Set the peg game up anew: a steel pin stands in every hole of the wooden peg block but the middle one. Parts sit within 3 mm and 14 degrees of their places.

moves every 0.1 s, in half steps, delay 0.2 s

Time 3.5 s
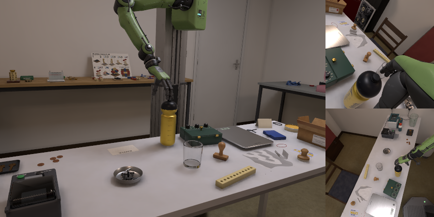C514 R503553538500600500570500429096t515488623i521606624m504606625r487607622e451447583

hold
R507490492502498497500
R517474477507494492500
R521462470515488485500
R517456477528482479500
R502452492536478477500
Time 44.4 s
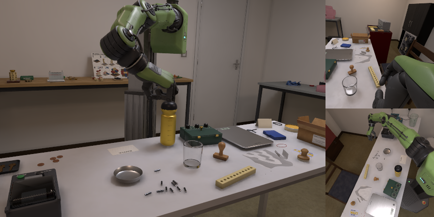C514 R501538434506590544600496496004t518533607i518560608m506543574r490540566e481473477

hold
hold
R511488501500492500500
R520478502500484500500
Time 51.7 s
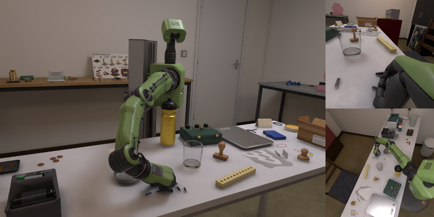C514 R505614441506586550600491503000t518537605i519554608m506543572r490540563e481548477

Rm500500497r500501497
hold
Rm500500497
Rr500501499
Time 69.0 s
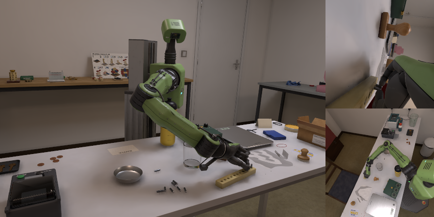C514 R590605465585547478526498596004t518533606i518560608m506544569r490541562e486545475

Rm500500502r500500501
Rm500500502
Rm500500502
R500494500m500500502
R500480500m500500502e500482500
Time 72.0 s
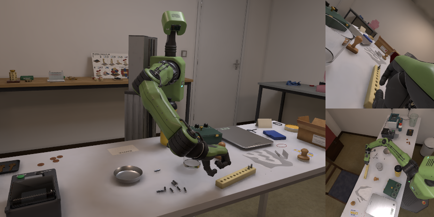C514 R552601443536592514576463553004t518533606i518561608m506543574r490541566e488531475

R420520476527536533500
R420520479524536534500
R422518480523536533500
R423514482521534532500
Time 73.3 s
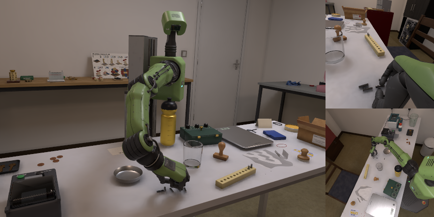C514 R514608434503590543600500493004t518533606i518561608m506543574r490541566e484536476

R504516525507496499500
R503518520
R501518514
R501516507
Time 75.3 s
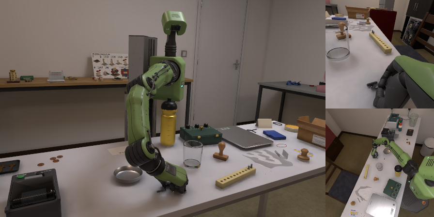C514 R515614439503589545600500495000t518536606i519554607m506543574r490541566e483537476

Rt500502500i500498500m500500497r500500497
Rt500501500m500500497
Rm500500497r500501498
R501496503503500499500t500502499
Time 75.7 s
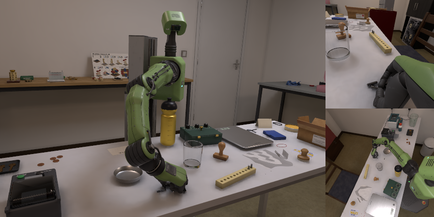C514 R515614439503589545600500495000t518537606i519553608m506544569r490541561e483537476

R501488503t500503499i500497499
R504480500502496497500r500500499
R513478501499490493500
R531480501493484484500t500502499r500500501
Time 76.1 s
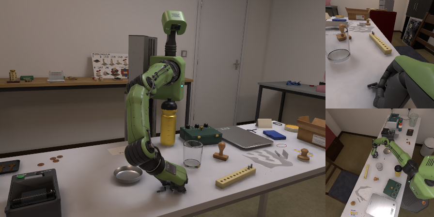C514 R515613439503588547600499495000t518537606i519553608m506544567r490542560e483536476

R551480499482476474500m500500501r500500501
R564480504476470469500
R570480509474468465500
R572480510472468464500
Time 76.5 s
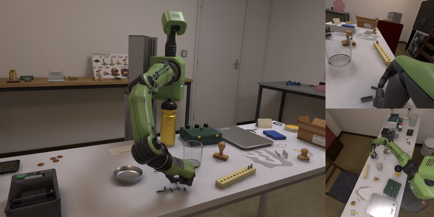C514 R523609439510591540598485510000t518536606i519553608m506544568r490542560e484536476

R571482512470468463500t500503499
R570482518469468465500t500504499i501497498m500500499r500500499
R571482521469470465500i501496498
R570480523469470465500t500504498m500501498r500500498
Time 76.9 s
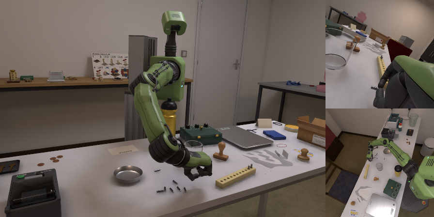C514 R539605441527593524586466538000t518537606i519553608m506544568r490542560e486534476

R567482524467472465500m500501498r500501498
R566484525464472466500
R565484527463474468500m500500499
R565486527461476467500
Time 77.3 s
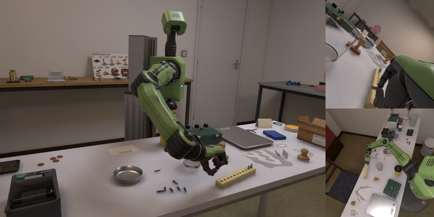C514 R555601445546588510565459565000t518537606i519553608m506545566r490542558e487533475

R564490529459478466500
R560494531458480468500
R558498535458482468500
R556500538458484468500
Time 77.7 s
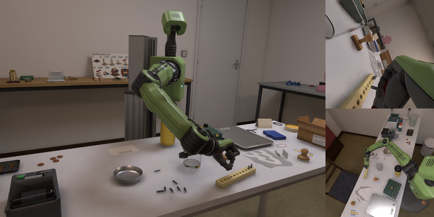C514 R568598450564577497544467583000t518537606i519553608m507544565r490543558e488532475

R551500540458486468500
R544498536463490472500
R534498530470492479500
R519498520482496488500
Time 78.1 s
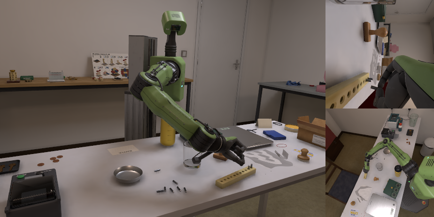C514 R582597459582554484526489596000t518537606i519553608m507544565r490543558e486534475

R507498508492498493500t500502499i500497498m500500501r500499501
hold
Rm500500502r500499502
hold
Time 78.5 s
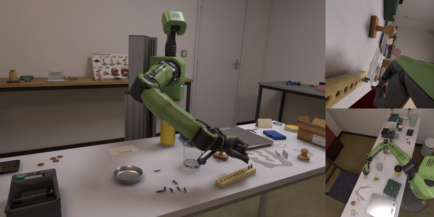C514 R586596462587545480523498597000t518537606i519553608m507544565r490542558e485536476

R501506503502504501500
R501518507502508501500
R499526506499510502500
R500528504499514502500
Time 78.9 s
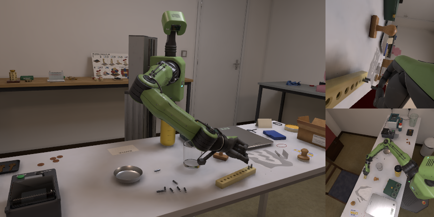C514 R586597462587545479525497597000t518537606i519553608m507544567r490541560e485536476

R501524503502514501500
R499518502500510500500
R499512502500508500500
R500510500500506500500
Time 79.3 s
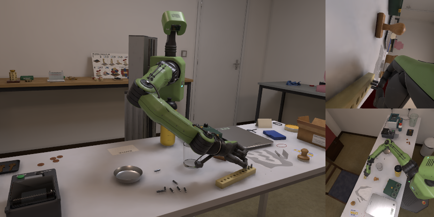C514 R586602463584546471534497594000t518537606i519553608m507544567r490541560e483541477

R500508500500504500500
R502506501500504500500
hold
hold
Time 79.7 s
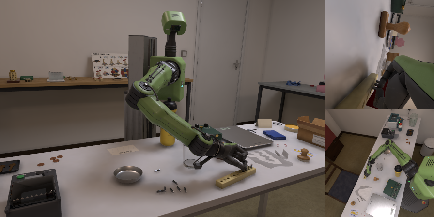C514 R586605462583546468537497593000t518537606i519553608m507544567r490541560e482543478

hold
Rt500501499i500499499
Rt500499500i500499500
Rt500498500i500502500
Rt500497500i500503500
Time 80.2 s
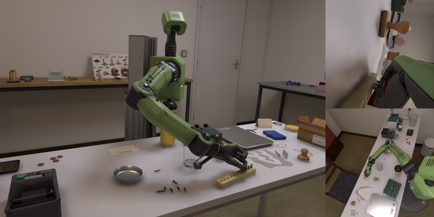C514 R586605462583546467538497592000t517537606i519553608m507544567r490541560e482543478

Rt500495501i499508500m500500501r500500501
Rt500498500m500499503r500499503
Rm500499505r500499505
Rm500500505
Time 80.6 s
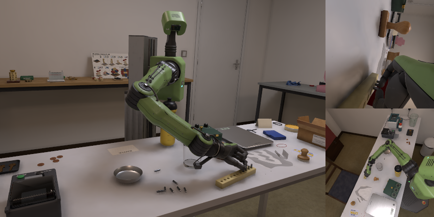C514 R586605462583546467538497592002t517533606i519557608m507544567r490541560e482543478

R497494501502496501500i500500499m500500502r500500503
R495484502504488500500m500500502
R490478506514484503500
R482478513526486510500
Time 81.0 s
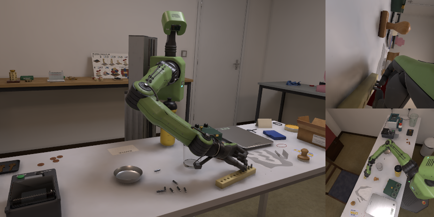C514 R586604463583546469537497593005t517533606i518561608m507544572r490540565e482543478

R473484515538490519500
R466490516543494526500
R460494510546498532500
R454498500544502536500
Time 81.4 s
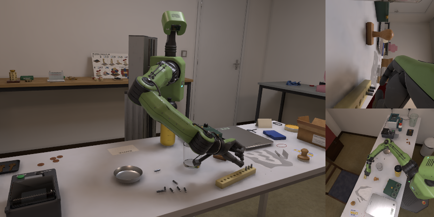C514 R582601465582556486528482594005t517533606i518561608m507543574r490540566e484538476

R448504487542508539500
R439510473539514540500
R435514461535518540500
R429516451532524541500
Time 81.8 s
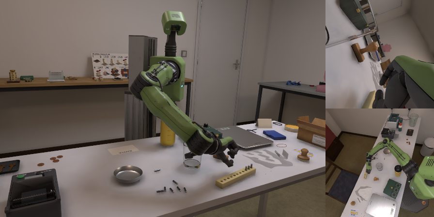C514 R572601466564576507537461584005t517533606i518561608m507543574r490540566e487533475

R426514447529528542500
R424512447528530541500
R424508448527530542500
R423506453525532541500
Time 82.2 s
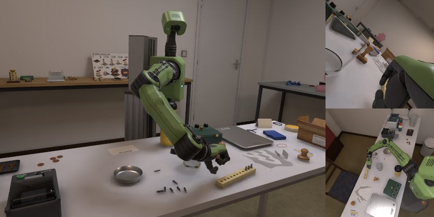C514 R556605456541589520563457565005t517533606i518561608m507543574r490540566e487533475

R423506457525534541500
R421506461523534540500
R420506462522534539500
R419506464517536539500
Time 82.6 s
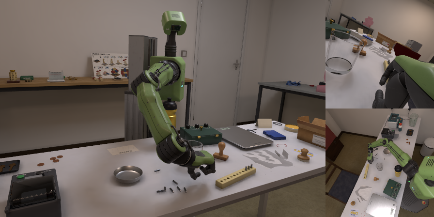C514 R538607446519593531587469539005t517533606i518561608m507543574r490540566e487533475

R425504470515532536500
R441502479510524526500
R464502487505516516500
R485500494502506508500
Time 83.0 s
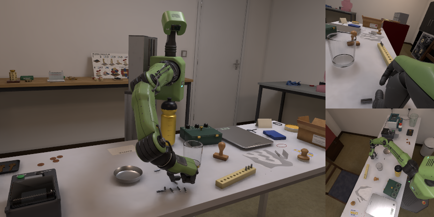C514 R520608439503591541599492512005t517533606i518561608m507543574r490540566e486534475

hold
hold
hold
R502506513503498499500
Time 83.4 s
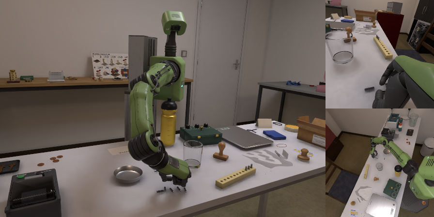C514 R515608438499590544600499505005t517533606i518561608m507543574r490540566e486534475

R504512525508496498500
R503518527
R502520522504498500500
R500520516
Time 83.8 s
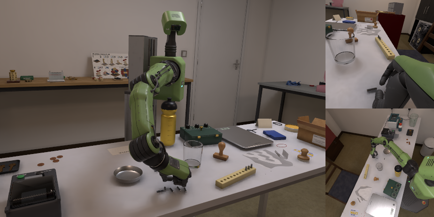C514 R516609440499589546600498506005t517533606i518561608m507543574r490540566e486534476

R500518509498500499500
R500514504
R501510503497502501500
hold
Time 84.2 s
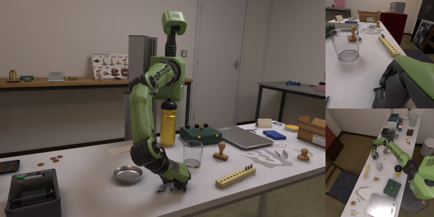C514 R516613444498588547600498507005t517533606i518561608m507543574r490540566e485535476

Rr500500501
hold
hold
R501502503t499500501
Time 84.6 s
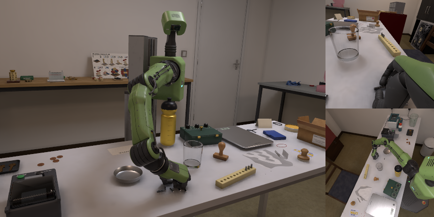C514 R516614444499589546600498506005t518533606i518561608m507543574r490540565e484535476

hold
hold
Rt499502501i500498501
Rt499504501i500496501
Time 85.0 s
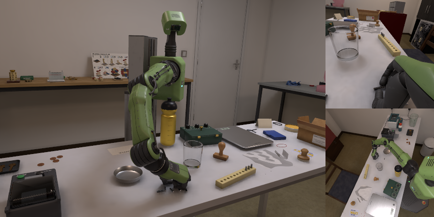C514 R516614444499589546600498506004t518533606i518561607m507543574r490540566e484535476

Ri500495500
Ri501495500
Ri501495500
Rt499501500i500495500
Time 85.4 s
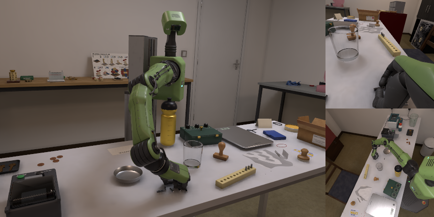C514 R516614444498589546600498506000t518536606i518558608m507543574r490540566e485535476

Rt500497500i500499500
Rt500500499i500498498m500500499r500500499
Rt500502498i501498498m500500497r500500497
hold
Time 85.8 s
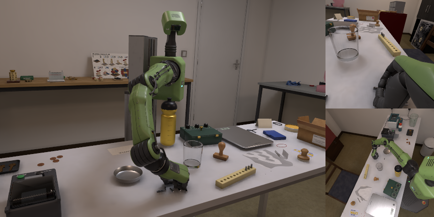C514 R516614444498589546600498506000t518537606i519554608m507543574r490540566e485535476

Rt499503499i500497499m500500497r500500497
Rm500500497r500500497
Rm500500497
Rt500503499m500500497r500500497
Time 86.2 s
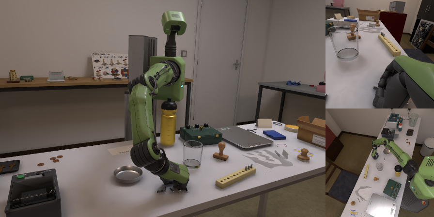C514 R516614444498589546600498506000t518536605i519553607m507543571r490540563e484535476

R499494502503498499500
R500486500m500500497r500501498
R509480500502494497500t500502499i500498499m500501498
R520476502499490490500i500499499m500501500r500501500
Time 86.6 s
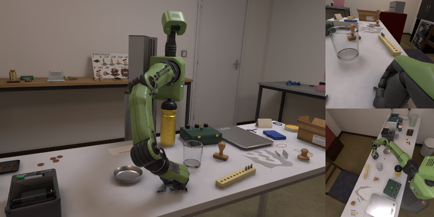C514 R516614444498588547600498507000t518536606i519553608m507543567r490540559e485535476

R541478505493484480500m500500502
R562480507484476471500t500501500r500500501
R574480511478470465500t500502500i500498499r500500501
R575482517476468461500
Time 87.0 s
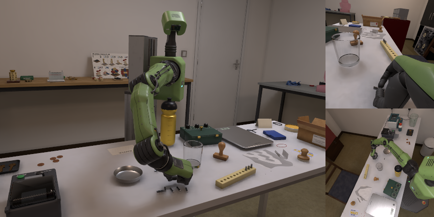C514 R521610444502589546599491514000t518537605i519553608m507544566r490541559e486534476

R572484522476470461500m500500501r500500501
R570486527476470461500i500497499
R569486529474470460500t500503499i501497499
R565486532474470460500i501496498m500500499r500500499
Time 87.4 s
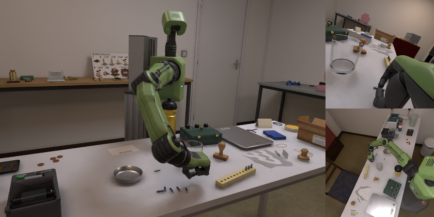C514 R537606447518593532587470539000t518537606i519553608m507544567r490541560e488533475

R563486531471472461500t500504498m500501498r500501498
R561484527469472465500
R558482523467474465500m500500498r500501498
R557482518465476464500
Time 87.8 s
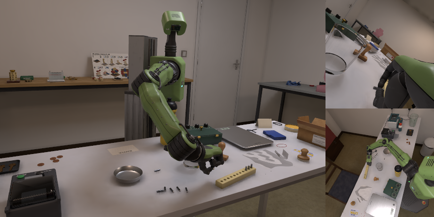C514 R553603453539590520564458564000t518537606i519553608m507544567r490542559e488532475

R554486514463480463500
R550488512461482462500
R549492511460486464500
R547496510460488464500
